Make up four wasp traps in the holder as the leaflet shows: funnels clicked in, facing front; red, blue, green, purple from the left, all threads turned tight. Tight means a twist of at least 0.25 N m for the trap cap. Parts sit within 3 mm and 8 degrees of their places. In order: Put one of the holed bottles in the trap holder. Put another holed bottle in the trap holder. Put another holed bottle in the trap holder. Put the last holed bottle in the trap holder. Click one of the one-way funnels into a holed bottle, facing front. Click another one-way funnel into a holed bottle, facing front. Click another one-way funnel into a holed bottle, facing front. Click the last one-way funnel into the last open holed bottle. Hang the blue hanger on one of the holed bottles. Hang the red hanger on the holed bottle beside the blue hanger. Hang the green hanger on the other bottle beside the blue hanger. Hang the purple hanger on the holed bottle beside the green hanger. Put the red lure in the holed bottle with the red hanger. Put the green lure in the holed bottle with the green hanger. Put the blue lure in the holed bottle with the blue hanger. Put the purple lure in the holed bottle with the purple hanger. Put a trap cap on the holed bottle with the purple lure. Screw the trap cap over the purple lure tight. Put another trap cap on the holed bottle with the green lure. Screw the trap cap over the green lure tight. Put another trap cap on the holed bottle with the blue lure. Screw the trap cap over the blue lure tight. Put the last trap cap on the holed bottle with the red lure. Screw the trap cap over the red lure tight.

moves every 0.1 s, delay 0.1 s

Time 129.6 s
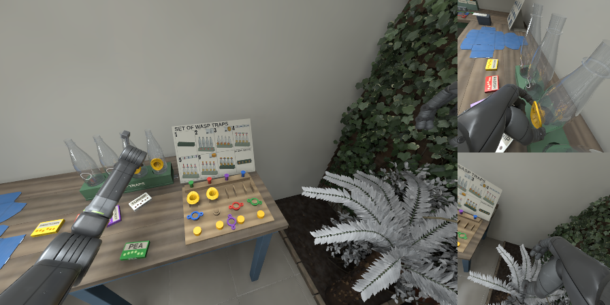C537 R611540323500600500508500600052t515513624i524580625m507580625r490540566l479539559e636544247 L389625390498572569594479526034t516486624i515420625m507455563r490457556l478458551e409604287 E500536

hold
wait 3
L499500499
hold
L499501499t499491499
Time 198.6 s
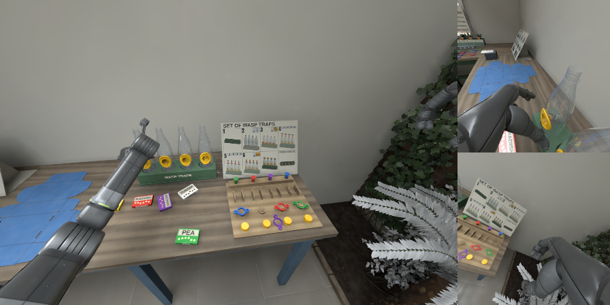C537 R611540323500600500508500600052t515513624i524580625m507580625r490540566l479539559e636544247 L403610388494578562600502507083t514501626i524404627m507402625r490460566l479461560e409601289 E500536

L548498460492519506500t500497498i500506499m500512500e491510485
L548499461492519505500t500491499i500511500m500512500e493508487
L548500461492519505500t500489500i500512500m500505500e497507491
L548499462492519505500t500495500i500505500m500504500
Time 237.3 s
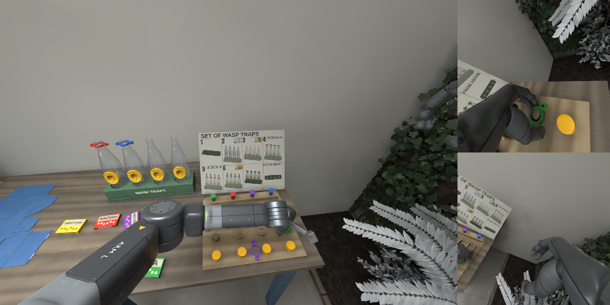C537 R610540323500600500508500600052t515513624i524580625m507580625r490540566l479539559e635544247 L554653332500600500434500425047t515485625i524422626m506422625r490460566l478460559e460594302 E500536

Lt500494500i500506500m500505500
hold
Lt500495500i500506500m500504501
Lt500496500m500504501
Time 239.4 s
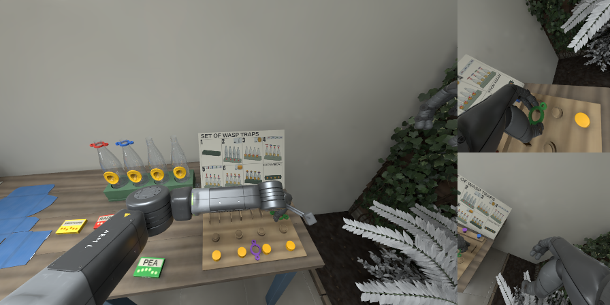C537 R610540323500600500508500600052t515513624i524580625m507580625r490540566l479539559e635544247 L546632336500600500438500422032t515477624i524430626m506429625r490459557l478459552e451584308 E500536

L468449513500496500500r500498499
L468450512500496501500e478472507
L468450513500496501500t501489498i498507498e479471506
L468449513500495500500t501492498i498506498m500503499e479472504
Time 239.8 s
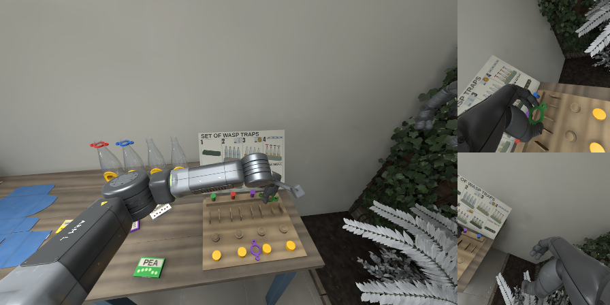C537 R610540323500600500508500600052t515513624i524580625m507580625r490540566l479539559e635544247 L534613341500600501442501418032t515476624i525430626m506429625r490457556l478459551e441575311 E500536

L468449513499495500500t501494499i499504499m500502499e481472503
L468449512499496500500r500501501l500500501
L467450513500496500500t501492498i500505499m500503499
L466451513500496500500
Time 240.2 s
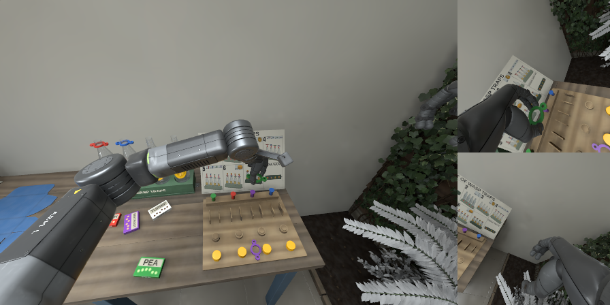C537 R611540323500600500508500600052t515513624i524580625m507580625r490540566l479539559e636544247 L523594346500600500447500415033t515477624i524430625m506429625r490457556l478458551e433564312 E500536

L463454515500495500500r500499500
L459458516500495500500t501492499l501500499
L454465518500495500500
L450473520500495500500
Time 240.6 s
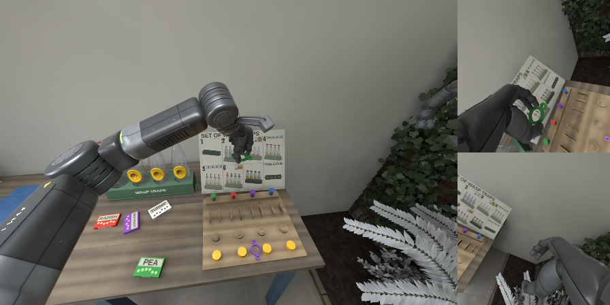C537 R611540323500600500508500600052t515513624i524580625m507580625r490540566l479539559e636544247 L509576352500600500453500412032t515477624i525430625m506429625r490457557l478459552e425556311 E500536

L447481522500495500500i499505499e470490490
L445488522500496500500
L444494523500496501500
L444498523500496501500
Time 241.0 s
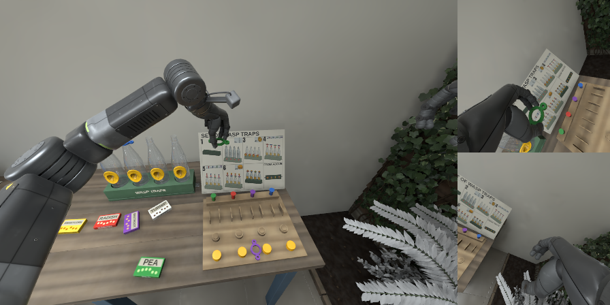C537 R611540323500600500508500600052t515513624i524580625m507580625r490540566l479539559e636544247 L490568360500600500458500409032t515477624i524430625m506429625r490457557l479459551e414552307 E500536

L444501523500495500500
L443502523500495500500
L444503522500495500500
L444504522500496500500
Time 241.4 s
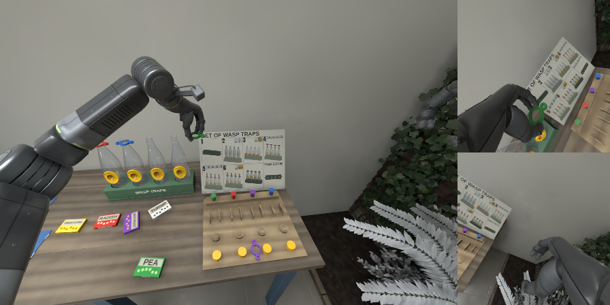C537 R611540323500600500508500600052t515513624i524580625m507580625r490540566l479539559e636544247 L469569369500600500464500407032t515477624i524430625m506429625r490457557l479459551e404554302 E500536

L444505523501496500500t502491499i499506499r500500499
L444507523501496500500e485502490
L444507522500495500500t502490498e488498492
L444507522500495500500t502489497i499507498m500504499
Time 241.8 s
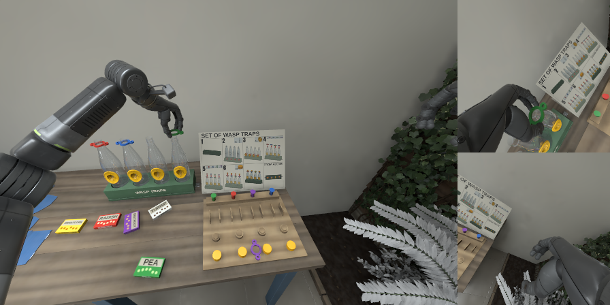C537 R611540323500600500508500600052t515513624i524580625m507580625r490540566l479539559e636544247 L448571378500600500469500405032t515477625i524430626m506429625r490457556l479459551e398556298 E500536

L444508522500495500500
L444508523501496500500
L452507519501496500500t501489498
L466505513
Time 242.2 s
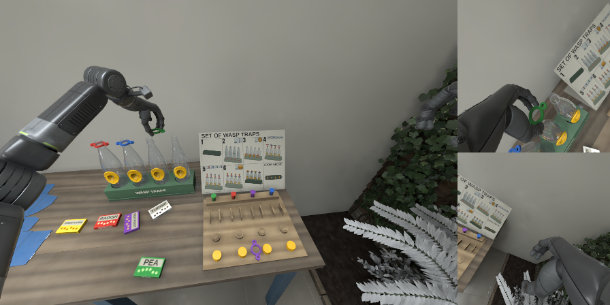C537 R611540323500600500508500600052t515513624i524580625m507580625r490540566l479539559e636544247 L427574387500600500475500403032t516477624i524431625m506429625r490457556l479459551e396556297 E500536

L481502507
L492500502500499501500
hold
hold
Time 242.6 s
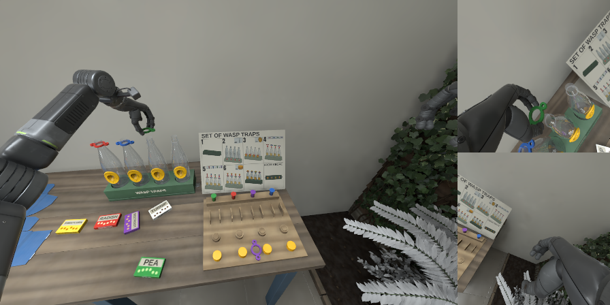C537 R611540323500600500508500600052t515513624i524580625m507580625r490540566l479539559e636544247 L418576391500600500477500403032t516477624i524431625m506429625r490457556l479459551e397555297 E500536

hold
hold
L499499498502500499500
L500501496506500499500
L500502494508500498500
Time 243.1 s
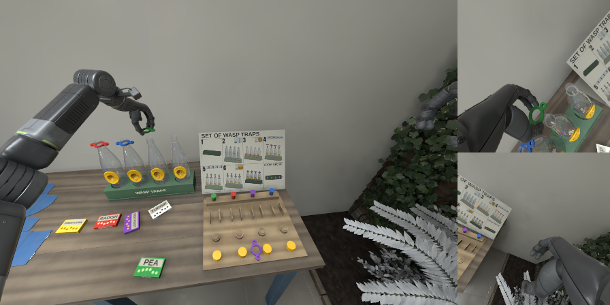C537 R611540323500600500508500600052t515513624i524580625m507580625r490540566l479539559e636544247 L418576391500600501478501403032t516477624i524431625m506429625r490457556l479459551e396556297 E500536

L500503492509500498500
L500503493509500497500t500488498
L500503493510500497500
L501503493510499497500
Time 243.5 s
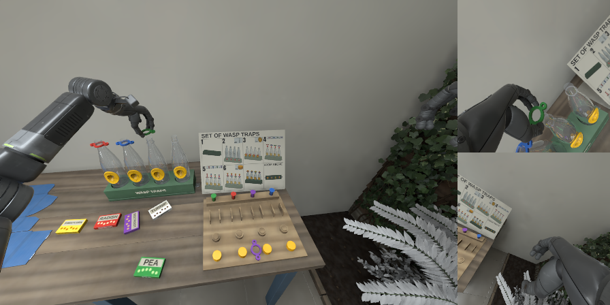C537 R611540323500600500508500600052t515513624i524580625m507580625r490540566l479539559e636544247 L418577390502599512478512403032t516477624i524431625m506429625r490457556l479459551e390560291 E500536

L501503493510499497500
L501504493509500498500t501492498i499506499m501502500
L500504494508500498500
L500505495506500498500
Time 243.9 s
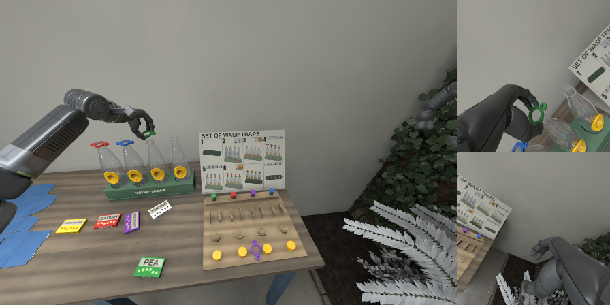C537 R611540323500600500508500600052t515513624i524580625m507580625r490540566l479539559e636544247 L419579388505597524479525405032t515477624i524431625m506429625r490457556l479459551e384565285 E500536

L500505496m500503499e493502491
L501505498
L500504500501500500500
L501503502500500500500
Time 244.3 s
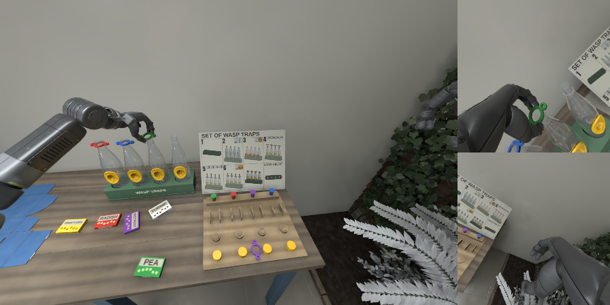C537 R611540323500600500508500600052t515513624i524580625m507580625r490540566l479539559e636544247 L419581387507595530479530407032t515477624i524431625m506429625r490457556l479459551e382566282 E500536

L501502504498500500500
L501500505493500502500
L500500505487500503500
L501501504483500504500
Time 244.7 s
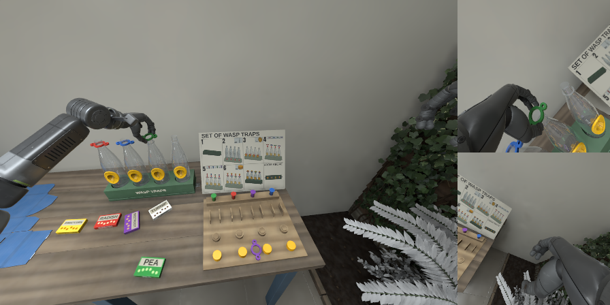C537 R611540323500600500508500600052t515513624i524580625m507580625r490540566l479539559e636544247 L420582388506596527479527406032t515477624i524431625m506429625r490457556l479459551e383566284 E500536

L501503503482500504500
L501504501485500504500t502491499
L500505500490500502500
L499505499495500501500
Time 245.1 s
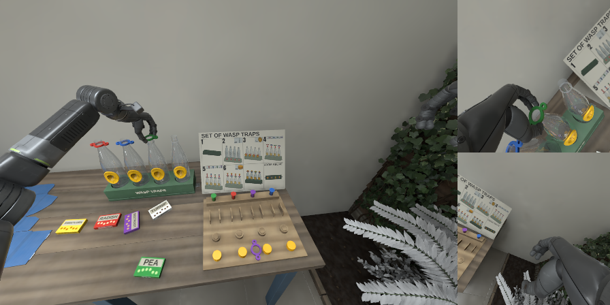C537 R611540323500600500508500600052t515513624i524580625m507580625r490540566l479539559e636544247 L420583389501600505478505402032t515477624i524431625m506429625r490457556l479459551e391561292 E500536

L499505498
L498505497499500501500
L498505498
L499504498
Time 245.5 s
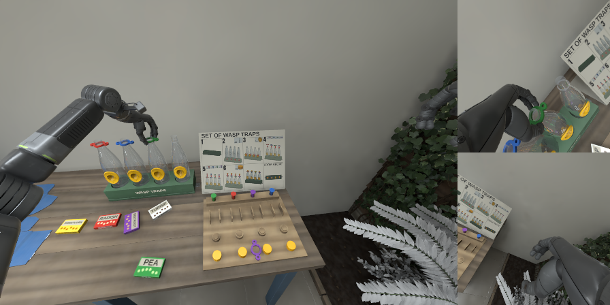C537 R611540323500600500508500600052t515513624i524580625m507580625r490540566l479539559e636544247 L420586388500600500478500402032t516477625i524431625m506429625r490457556l479459551e393561294 E500536

L500502499
hold
L499499499
hold
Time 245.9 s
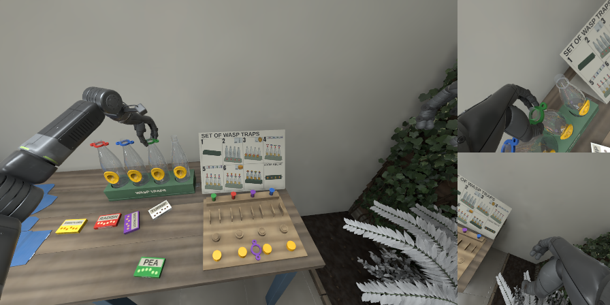C537 R611540323500600500508500600052t515513624i524580625m507580625r490540566l479539559e636544247 L420587388500600500478500402032t516477625i524431625m506429625r490457556l479459551e393562294 E500536

Lt501493498i499504499
Lt500498500i500501500m500501500
Lt500501500i500499500m500499500
Lt500501500i500499500m500498500
Lt500502500i500498500m500498500
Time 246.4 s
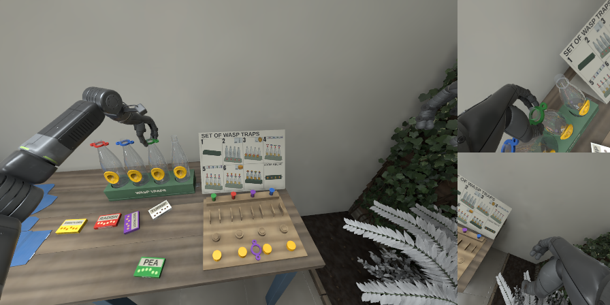C537 R611540323500600500508500600052t515513624i524580625m507580625r490540566l479539559e636544247 L420587388500600500478500402035t515479625i525429626m506428625r490457556l479459551e393562294 E500536

Lt500502500i500498500m500497500
Lt500505500i500494500m500495500r500501501l500501501
Lt500505500r500502504l501502503
Li499496500r500501503l500502505
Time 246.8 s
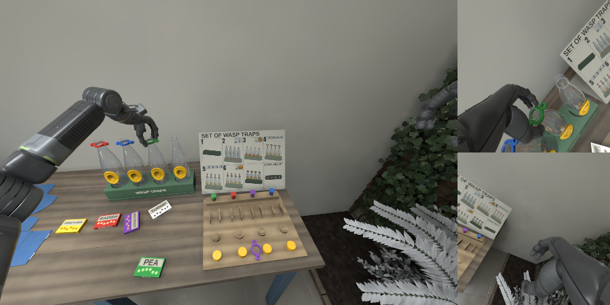C537 R611540323500600500508500600052t515513624i524580625m507580625r490540566l479539559e636544247 L420587388500600500478500402043t515482625i525425626m506424625r490458557l479459552e393562294 E500536

Lt500501500r500501506
L499497499r500501505
L499488499r500501505l500500502
L500478499r500500502
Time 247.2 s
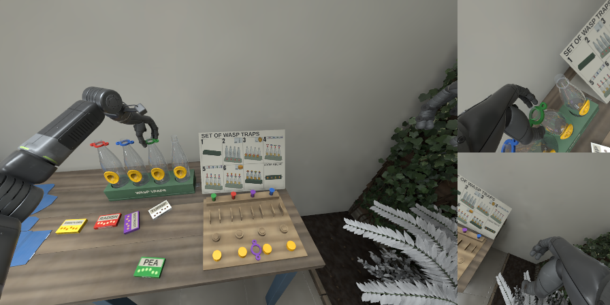C537 R611540323500600500508500600052t515513624i524580625m507580625r490540566l479539559e636544247 L420587388500600500478500402047t515484625i524423626m507422625r490460564l478461556e393562294 E500536

L500470499r500500502l501500502
L500470498
L500479498l500500502
hold
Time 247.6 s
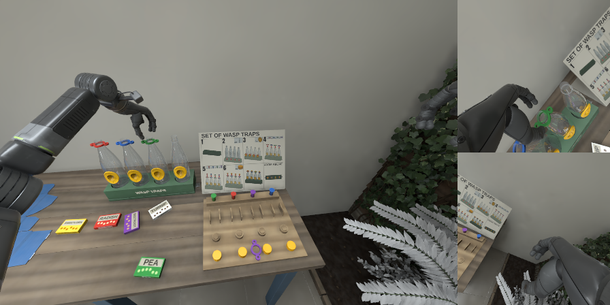C537 R611540323500600500508500600052t515513624i524580625m507580625r490540566l479539559e636544247 L420577388500600500478500402047t515484625i524423626m507422625r490460566l479461558e394557295 E500536

Ll500500501
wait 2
L499499499t500501500i500498500m500501500
Lt500507501i499491501m499511495
Lt500517501i496482501m498526480
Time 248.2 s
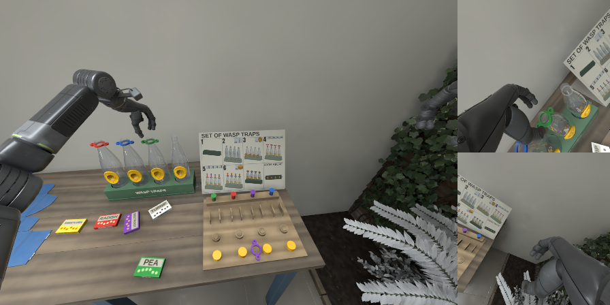C537 R611540323500600500508500600052t515513624i524580625m507580625r490540566l479539559e636544247 L420576388500600500478500402047t515485625i524421626m506423625r490460566l479461559e395556295 E500536

Lt500523499i494477499m499531460
Lt500520497i494482497m501519462
Li495490497m501508475
Lm501501489
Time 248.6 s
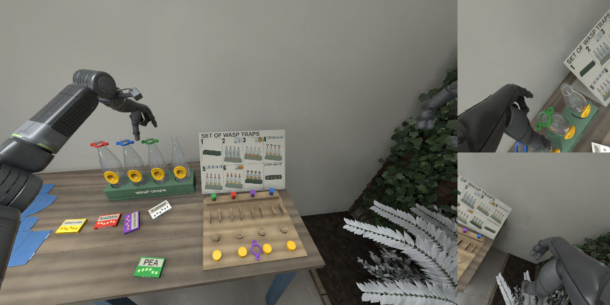C537 R611540323500600500508500600052t515513624i524580625m507580625r490540566l479539559e636544247 L420576388500600500478500402068t515509624i517396624m506455583r490460566l479461559e395556295 E500536

Lm500501494
Lt500501500m500500496
hold
Lt500496501i500501500
L508489493500501500500t500487502i500506502
